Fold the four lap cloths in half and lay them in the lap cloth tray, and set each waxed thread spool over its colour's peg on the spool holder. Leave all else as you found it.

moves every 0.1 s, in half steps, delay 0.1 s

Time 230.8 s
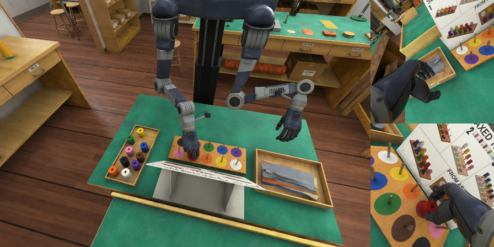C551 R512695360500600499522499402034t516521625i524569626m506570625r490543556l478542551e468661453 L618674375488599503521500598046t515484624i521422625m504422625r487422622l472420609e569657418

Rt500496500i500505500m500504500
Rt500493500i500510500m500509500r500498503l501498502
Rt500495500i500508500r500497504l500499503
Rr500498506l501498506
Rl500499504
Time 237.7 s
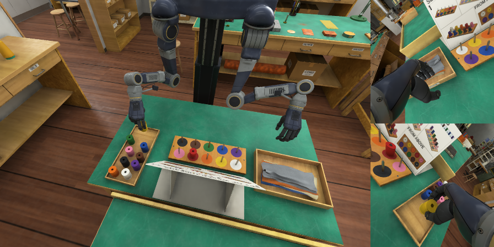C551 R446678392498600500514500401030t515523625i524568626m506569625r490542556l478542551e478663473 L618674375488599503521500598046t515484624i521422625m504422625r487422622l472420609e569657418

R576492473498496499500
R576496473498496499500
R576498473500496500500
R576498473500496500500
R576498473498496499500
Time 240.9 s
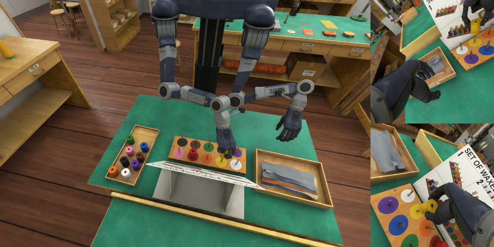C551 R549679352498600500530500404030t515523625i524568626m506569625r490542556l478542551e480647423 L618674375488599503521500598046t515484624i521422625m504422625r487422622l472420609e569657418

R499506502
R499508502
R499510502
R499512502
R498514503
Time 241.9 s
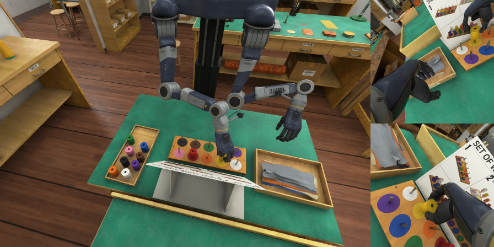C551 R549689352498600500530500404030t515523625i524568626m506569625r490542556l478542551e480649426 L618674375488599503521500598046t515484624i521422625m504422625r487422622l472420609e569657418

R501524503
R499522502
R499516502
R498512503
R498506503
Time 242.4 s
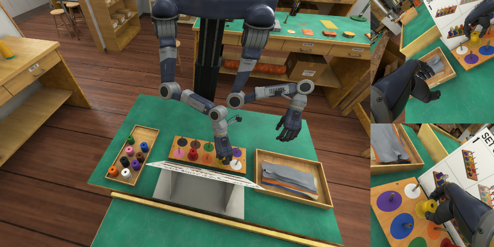C551 R549694352498600500530500404030t515523624i524568626m506569625r490542556l478542551e480649427 L618674375488599503521500598046t515484624i521422625m504422625r487422622l472420609e569657418

R498502503
R499500502
Rt502513497i499493498m500495499r500501500
hold
hold
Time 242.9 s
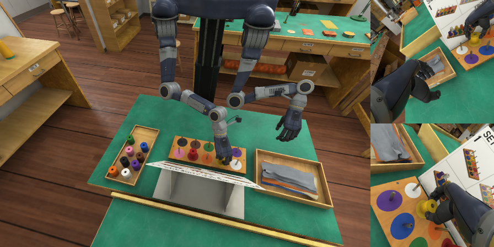C551 R549695352498600500530500404030t515523624i524568626m506569625r490543556l478542551e480649427 L618674375488599503521500598046t515484624i521422625m504422625r487422622l472420609e569657418

hold
hold
R498498503
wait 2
Rt501509498i499494499m500496499
Rt500503500i500498500m500499500
Rt500499500i500501500m500501500
Rt500498500i500502500m500502500
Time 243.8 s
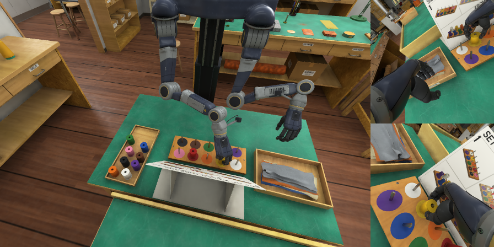C551 R549695352498600500530500404032t515522625i524569626m506570626r490543556l478542551e480650427 L618674375488599503521500598046t515484624i521422625m504422625r487422622l472420609e569657418

Rt500497500i500503500m500503500
Rt500496500i500504500m500504500
Rt500493500i500509500m500508500r500498503l501498502
Rl500499503
Rr500498507l501498505
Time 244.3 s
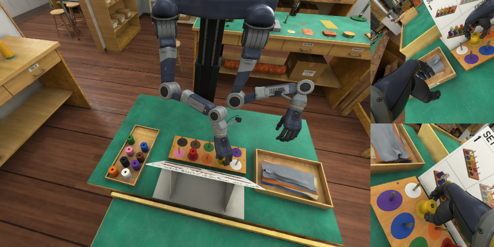C551 R549695352498600500530500404042t515518625i524574626m506575626r490543557l478542552e480650427 L618674375488599503521500598046t515484624i521422625m504422625r487422622l472420609e569657418

Rt500499500r500500505l500499503
Rr500500503
Rr500500502l500500502
Rr500500502
hold
Rr500500502l500500502
hold
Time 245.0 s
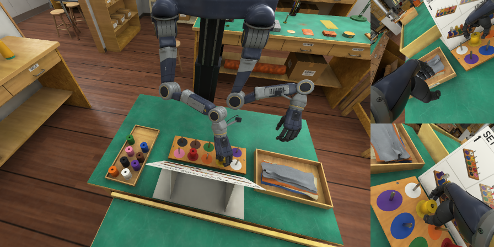C551 R549695352498600500530500404050t515514625i524579626m506580626r490541566l478540559e480650427 L618674375488599503521500598046t515484624i521422625m504422625r487422622l472420609e569657418

Rr500499501
R499496502
R499484502
R496470502
R487458502
R475454499
R451462497501502498500
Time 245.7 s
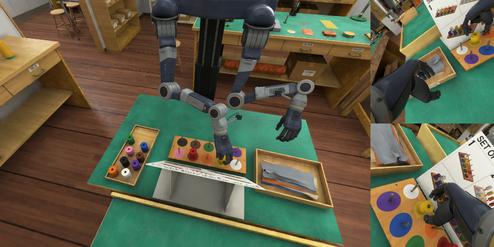C551 R547688352499600499530500405050t515514625i524579626m506580626r490540566l478540559e478649427 L618674375488599503521500598046t515484624i521422625m504422625r487422622l472420609e569657418

R428474493502504497500e461510515
R419486492501506498500e458512520
R416494493500506500500
R416498493500504500500
R414498492500504500500
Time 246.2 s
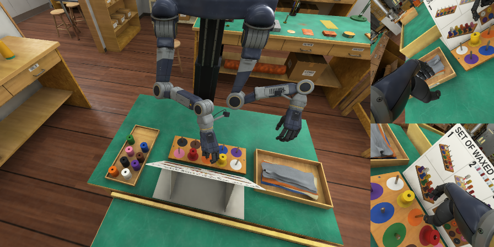C551 R529683350500600500526500403050t515514625i524579626m506580626r490540566l478540559e470652431 L618674375488599503521500598046t515484624i521422625m504422625r487422622l472420609e569657418

R413496491500504500500
R412498493500504500500
R410498492500506500500
R410498492500506500500
R410498492499504502500
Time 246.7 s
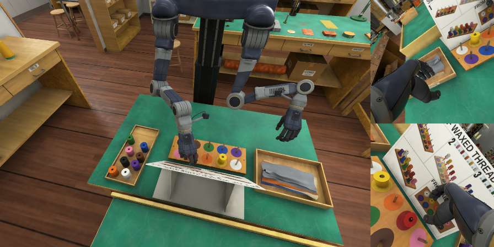C551 R505683348501600500522500402050t515514625i524579626m506580626r490540566l478540559e463655439 L618674375488599503521500598046t515484624i521422625m504422625r487422622l472420609e569657418

R410498492499504502500
R411498490500506500500
R411500490502506501500e474494501
R411502490502506501500e472492500
R410502492500506500500m499502500
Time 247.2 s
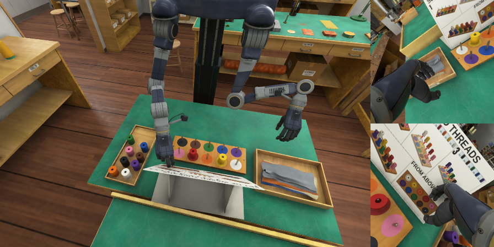C551 R480682345500600500517500401050t515514625i524579626m507578626r490540566l478540559e458655442 L618674375488599503521500598046t515484624i521422625m504422625r487422622l472420609e569657418

R412500493500504500500
R413502491500504500500
R408506488500506500500m499505500
R409506489500506500500m500501500
R412504493500506500500
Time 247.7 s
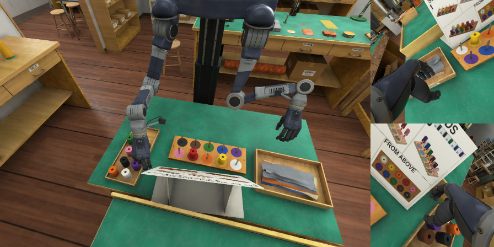C551 R453684341500600500512500401051t515514625i524579626m506580625r490540566l478540559e450652442 L618674375488599503521500598046t515484624i521422625m504422625r487422622l472420609e569657418

R415504495500506500500
R416506493
R417508491499504502500
R419510492499506502500
R422514492500506500500
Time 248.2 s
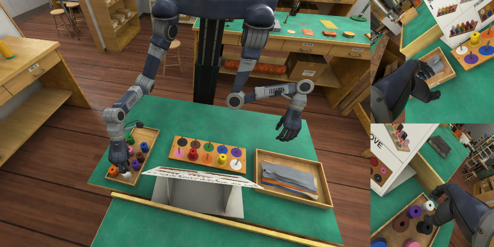C551 R431686339500600500508500400050t515514625i524579626m506580625r490540566l478540559e445648439 L618674375488599502521500598046t515484624i521422625m504422625r487422622l472420609e569657418

R426526492500504500500
R432536493499504502500
R460534497
R488528500
R502522501
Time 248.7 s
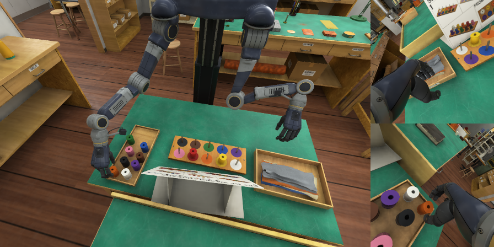C551 R412694337500600500504500400050t515514625i524579626m506580625r490540566l478540559e439642434 L618674375488599503521500598046t515484624i521422625m504422625r487422622l472420609e569657418

R503516502
R502512504
R501506503
hold
hold
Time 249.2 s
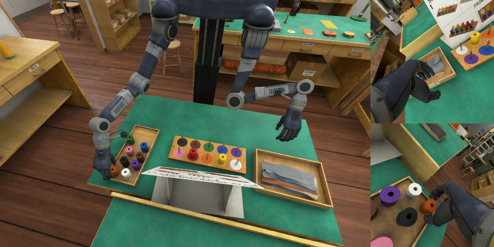C551 R413698337500600500504500400050t515514625i524579626m506580625r490540566l478540559e440642433 L618674375488599503521500598046t515484624i521422625m504422625r487422622l472420609e569657418

hold
hold
R503500502
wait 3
Rt500505500i500494500m500495500
hold
Rt500505500i500494500m500495500
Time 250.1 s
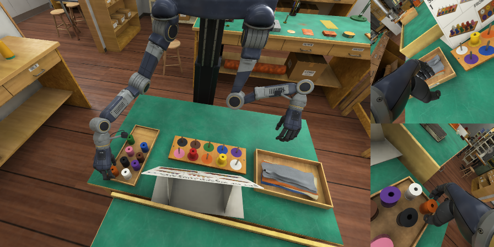C551 R413698337500600500504500400046t515516625i524576626m506577625r490540566l478540559e440642433 L618674375488599503521500598046t515484624i521422625m504422625r487422622l472420609e569657418

Rt500505500i500493500m500495500
Rt500505500i500493500m500495500
Rt500504500i500493500m500495500
Rt500500499i500498500m501495500
Ri499499499m501495500
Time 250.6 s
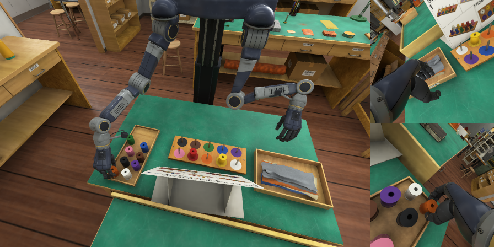C551 R413698337500600500504500400033t515521625i524569626m506570625r490540566l478540559e440642433 L618674375488599503521500598046t515484624i521422625m504422625r487422622l472420609e569657418

Rt500502500i499496499m500499500
Rt501508499i499495499m500499499l501500500
Rt501512499i500494499m500498499r500500497l501500498
Rt501512498
Ri499494499m500497499r500500497l501500497
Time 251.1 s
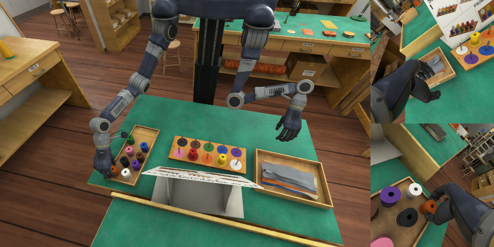C551 R413698337500600500504500400031t515521625i524567626m507568625r490540564l479540558e440642433 L618674375488599503521500598046t515484624i521422625m504422625r487422622l472420609e569657418

Rt501510498r500500497
Ri499493498r500500497l500500498
Rt501510498m499496498r500500497l500500498
R501498503r500500497l500500498
R501490503t501511498l500501498
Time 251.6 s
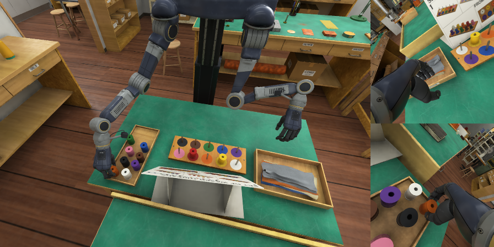C551 R413698337500600500504500400031t515521624i524567626m506568625r490540560l479540555e440642433 L618674375488599503521500598046t515484624i521422625m504422625r487422622l472420609e569657418

R501478503t501512498m500497499r500501497l500501498
R501464503l500501498e489494503
R501448503l500501498e485492503
R508436507m500496499r499501499
R519430516500498500500t502512498l500501499
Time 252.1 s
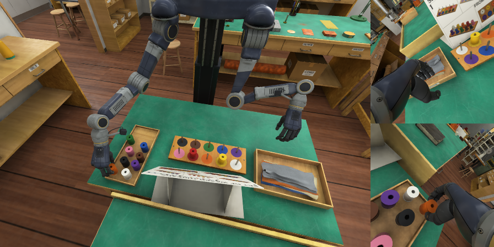C551 R413689337500600500504500400031t514522624i524567626m506568625r490541557l478541551e438642435 L618674375488599503521500598046t515484624i521422625m504422625r487422622l472420609e569657418

R533436526500496500500t502513498i499492499r499502499
R552454537501496498500
R564472544501496498500
R572486547500494500500
R573494545500494500500
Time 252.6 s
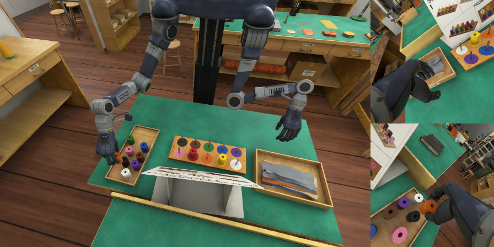C551 R424677344500600499507499400031t515522625i525567626m506568625r490543556l478542551e441648441 L618674375488599503521500598046t515484624i521422625m504422625r487422622l472420609e569657418

R575496541501494498500
R579498539503494499500
R580500537502494501500
R579498532500494500500
R579498527501494498500
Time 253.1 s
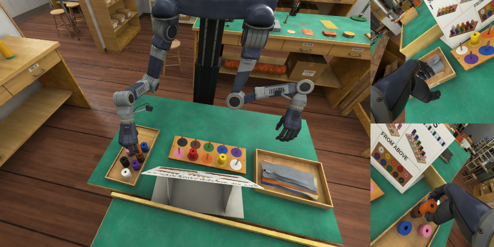C551 R447676356499600500513500401031t515522625i525567626m506568625r490543556l478542551e453657452 L618674375488599503521500598046t515484624i521422625m504422625r487422622l472420609e569657418

R580500526501494498500
R581500524500494500500
R581498519500494500500
R583500516501494498500
R584500514501494498500
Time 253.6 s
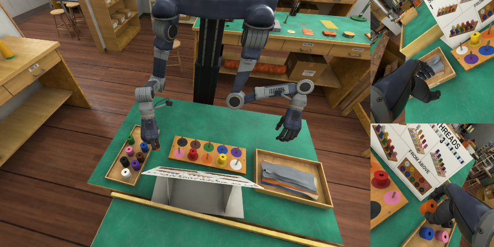C551 R470676362500600500518500402031t515522625i525567626m506568625r490543556l478542551e461660456 L618674375488599503521500598046t515484624i521422625m504422625r487422622l472420609e569657418

R585500510500494500500e505500496
R583498504500494500500
R582498499500494500500
R581498496500494500500
R582498494
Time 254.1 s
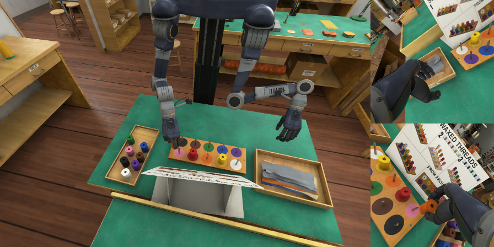C551 R491676363500600500523500403031t515522625i525567626m506568625r490543556l478542551e462660454 L618674375488599503521500598046t515484624i521422625m504422625r487422622l472420609e569657418

R583498493498496499500
R584500491498494499500
R582500490500494500500
R580500486500496500500
R571504486498496499500
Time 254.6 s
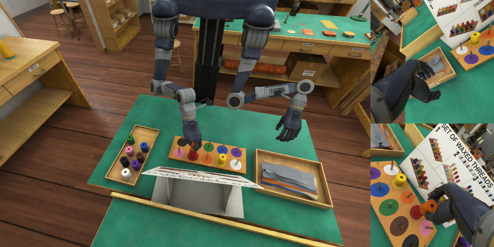C551 R515676360500600500528500404031t515522625i525567626m506568625r490543556l478542551e464657442 L618674375488599503521500598046t515484624i521422625m504422625r487422622l472420609e569657418

R558510488
R543510490
R526508494
R514504496
hold
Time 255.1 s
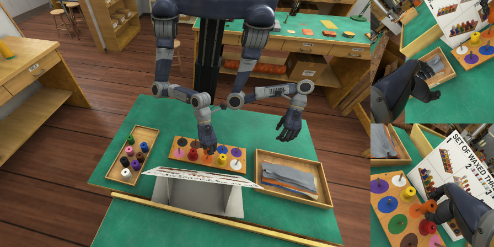C551 R530679356500600500530500404031t515522625i525567626m506568625r490543556l478542551e469653433 L618674375488599503521500598046t515484624i521422625m504422625r487422622l472420609e569657418

R499498502
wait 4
R496500502
hold
hold
hold
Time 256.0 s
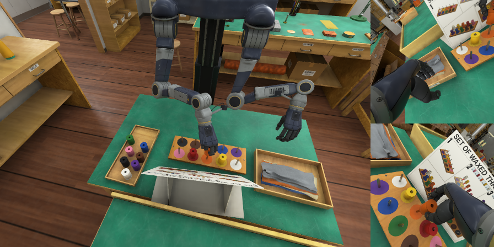C551 R530679356500600499530499404031t515522625i525567626m506568625r490543556l478542551e469653433 L618674375488599503521500598046t515484624i521422625m504422625r487422622l472420609e569657418

R498500503501500498500
R500502504e492498498
R498506503499500497500
R499508502
R498510503502500497500
R498512503
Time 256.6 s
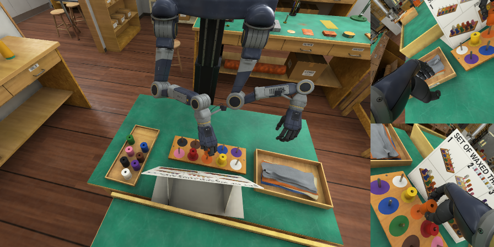C551 R530681356502600500530499404031t515522625i525567626m506568625r490543556l478542551e468653434 L618674375488599503521500598046t515484624i521422625m504422625r487422622l472420609e569657418

R497516501499500497500t502513497i498491497m500496499
R497518501499500497500
R496520502
R498524503
R499526502
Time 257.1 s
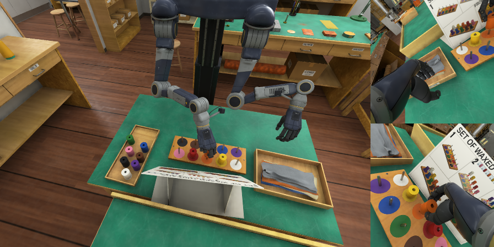C551 R530686356504600501530499404031t515522624i524567626m506568625r490543556l478542551e468655437 L618674375488599503521500598046t515484624i521422625m504422625r487422622l472420609e569657418

R499526502
R501524503
R498522503
R498516503
R499512502
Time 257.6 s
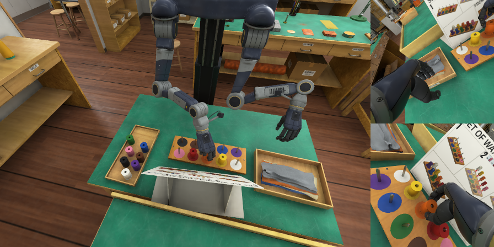C551 R530693356504600501530499405031t515522624i524567626m506568625r490543556l478542551e468656439 L618674375488599503521500598046t515484624i521422625m504422625r487422622l472420609e569657418

R499508502
hold
R499500502
hold
hold
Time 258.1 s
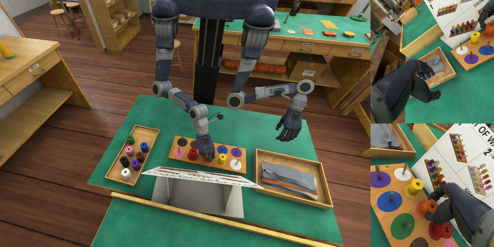C551 R530695356504600501530499404031t515522624i524567626m506568625r490543556l478542551e468656439 L618674375488599503521500598046t515484624i521422625m504422625r487422622l472420609e569657418

hold
Rt501506499i500496499m500498500
Rt500501500i500499500m500499500
Rt500499500i500501500m500501500
Rt500497500i500503500m500503500
Rt500497500i500504500m500504500
Rt500493500i500510500m500508500r500499502l500499501
Rt500495500i499510500m500508500r501497503l501498505
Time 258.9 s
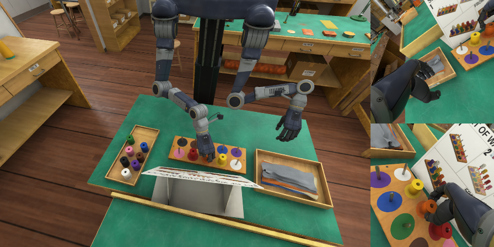C551 R530695356504600501530499404038t515518625i524571626m506572626r490543556l478542551e468656439 L618674375488599503521500598046t515484624i521422625m504422625r487422622l472420609e569657418

Ri499507500r500498506l500499503
Rr500499504l501498505
Rr500500503l501499504
Rr500500502l501499504
Ri500499500r500500502l500500502
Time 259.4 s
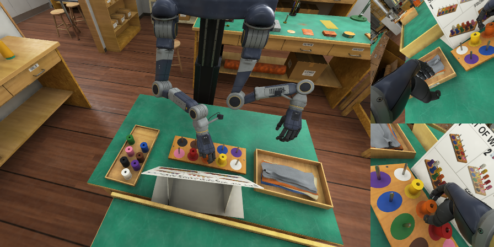C551 R530695356504600501530499404051t515514625i523580626m506579626r490540562l479539557e468656439 L618674375488599503521500598046t515484624i521422625m504422625r487422622l472420609e569657418

Rr500500502l500500502
Rr500500502
Rr500500502
R498492503
R498480503
R494466503
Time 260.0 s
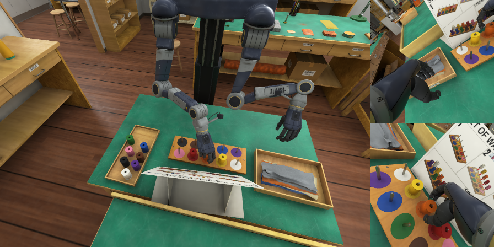C551 R530693357504600501530499404050t515514625i523579626m506579626r490540566l479539560e468656439 L618674375488599503521500598046t515484624i521422625m504422625r487422622l472420609e569657418

R486454504499498502500
R467456504499496506500
R440468507499496506500
R422480510500496504500
R415490511499494502500
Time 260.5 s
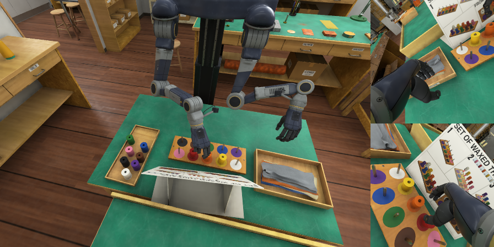C551 R520684357500600500532499405050t515514625i523579626m506579626r490540566l479539560e466656440 L618674375488599503521500598046t515484624i521422625m504422625r487422622l472420609e569657418

R415496511500494500500
R415498511502494501500e479506532
R414498508502492501500
R414498508500492500500
R416498509500494500500
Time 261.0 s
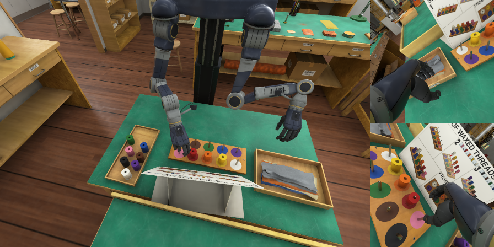C551 R496683360500600500538500408050t515514625i523579626m506579626r490540566l479539560e461659451 L618674375488599503521500598046t515484624i521422625m504422625r487422622l472420609e569657418

R418498510500494500500
R419498508500494500500
R417500507500494500500
R416502509502494501500
R414502508502494501500
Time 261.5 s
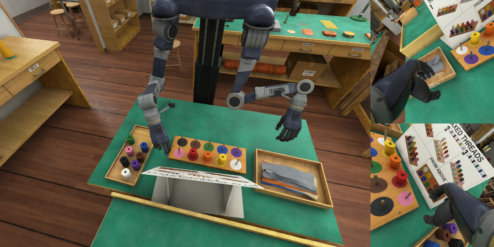C551 R471683362500600500544500410050t515514625i523579626m506579626r490540566l479539560e457659456 L618674375488599503521500598046t515484624i521422625m504422625r487422622l472420609e569657418

R417502507500492500500
R417504507500492500500
R416506509500494500500
R416508509499494502500e465488496
R417512507499494502500
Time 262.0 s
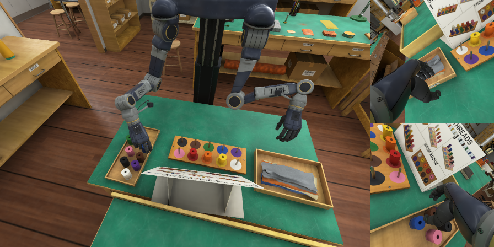C551 R450684364500600500550499413050t515514625i523579626m506579626r490540566l479539560e452657456 L618674375488599503521500598046t515484624i521422625m504422625r487422622l472420609e569657418

R420516507500494500500
R423522506
R427534506500498500500
R447538504
R477534503
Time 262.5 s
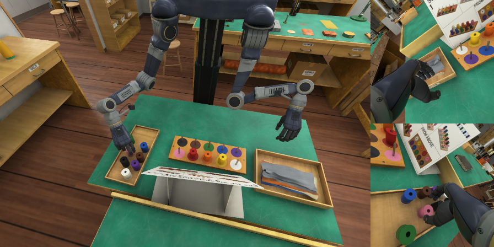C551 R427693365501600500553499415050t515514625i523579626m506579626r490540566l479539560e443653454 L618673375488599503521500598046t515484624i521422625m504422625r487422622l472420609e569657418

R497526501
R503520502
R502514501
R501508503
R501504503
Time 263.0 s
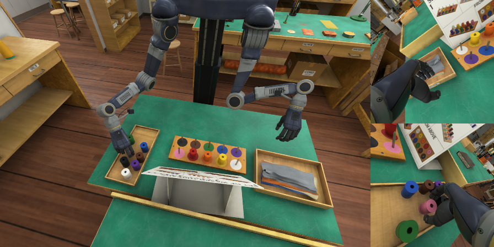C551 R427698365500600500553500415050t515514625i523579626m506579626r490540566l479539560e444654454 L618674375488599503521500598046t515484624i521422625m504422625r487422622l472420609e569657418

hold
hold
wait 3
R503498502
hold
hold
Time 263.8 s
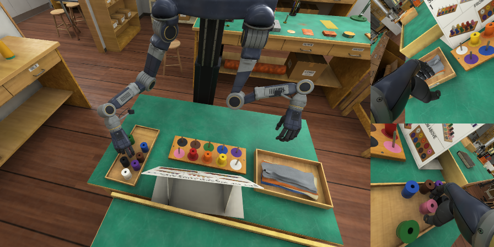C551 R427698365500600500553499415050t515514625i523579626m506579626r490540566l479539560e444654454 L618674375488599503521500598046t515484624i521422625m504422625r487422622l472420609e569657418

hold
Rt500505500i500494500m500495500
hold
Rt500505500i500493500m500495500
Rt500505500i500492500m500495500
Rt500505500i500493500m500495500
Rt500505500i500492499m500494500
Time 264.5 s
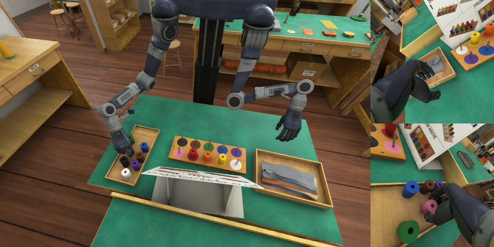C551 R427698365500600500553500415036t515520625i523569626m506572626r490540566l479539560e444654454 L618674375488599503521500598046t515484624i521422625m504422625r487422622l472420609e569657418

Rt500500499i500497499m500494500
Rm500494500
Rt501506499i500496499m500499499
Rt501512499i500495499m500499499r500501499l500500498
Rt501513498i499495499r500500497l501500497
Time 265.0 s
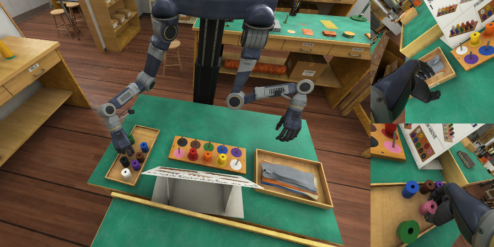C551 R427698365500600500553500415032t515519624i524566626m506567626r490540566l479539560e444654454 L618674375488599503521500598046t515484624i521422625m504422625r487422622l472420609e569657418

Ri499494499m500497499
Rt501510498r500500497l501501497
Ri499493498m500496498r500500497
hold
Rr500500497l500500498
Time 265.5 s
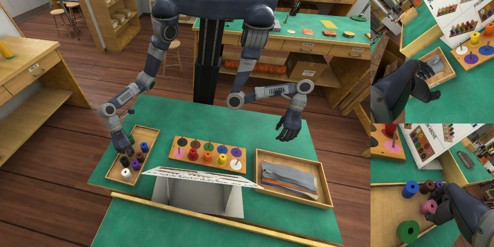C551 R427698365500600500553500415031t515521624i524567626m506568625r490540561l479540555e444654454 L618674375488599503521500598046t515484624i521422625m504422625r487422622l472420609e569657418

hold
R502492501
R502478501r500501498l500501498
R499462502
R499448502
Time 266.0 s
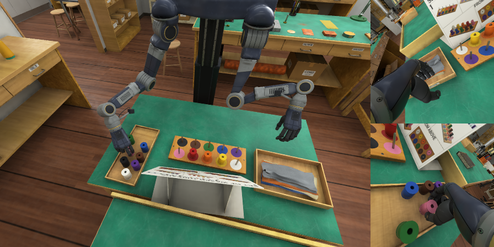C551 R427695365500600500553500415031t515521624i524567626m506568625r490541558l479541553e443653454 L618674375488599503521500598046t515484624i521422625m504422625r487422622l472420609e569657418

R508438502r499501499l500501499
R522432501
R541438501500502500500
R562456501500504500500e510504503
R577474503500504500500
